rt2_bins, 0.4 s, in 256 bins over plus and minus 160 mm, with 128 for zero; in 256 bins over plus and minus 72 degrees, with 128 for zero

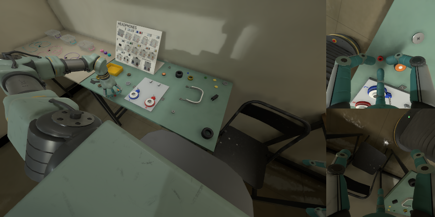R 314 -367 196, 0 0 -100, 0 100 0, 142, tips 0 -82 147, 71 41 147, -71 41 147. L 330 601 18, 0 0 -100, 43 91 0, 27, tips 0 22 132, 18 -11 132, -18 -11 132. Base. Head 33 55. Camera 84 40 585, 47 31 -82, 54 -84 0

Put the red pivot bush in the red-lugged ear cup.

0 128 128 128 128 128 128 0 128 128 128 128 128 128 128 128 128 128 128 120 128 128 128 229 128 126 127 125 130 126 132 130 126 128 128 128 128 128
